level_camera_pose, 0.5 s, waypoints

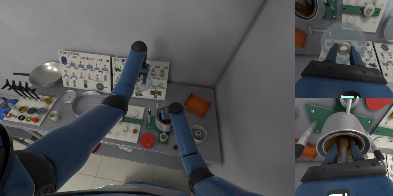R 123 816 442, -7 94 33, -98 0 -19, 42. L -40 651 600, 0 100 0, -96 0 27, 39. Base. Camera 951, 0 81 58, 100 0 0
R531704360493594533402500481042 L490663400500600500404500527039 B500500500

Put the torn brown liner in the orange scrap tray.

R531704361493594534402500481002 L490663400500600500404500527000
